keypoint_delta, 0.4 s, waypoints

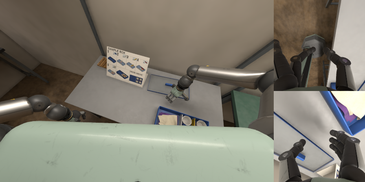R 304 717 324, -3 100 -4, -81 -4 -58, 68, tips 0 -49 145, 23 37 147, 0 36 147, -23 37 147. L -390 678 125, 0 100 1, 40 -1 92, 20, tips 0 20 145, 23 -102 129, 0 -18 147, -23 -103 129. Base. Camera 824, 0 88 47, 100 0 0

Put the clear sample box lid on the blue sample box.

R510509606462500500542501495t500516500i500488500m500489500r500489500 L500500500502500504498500496t500501500i500499500m500500500r500500500 B500500500
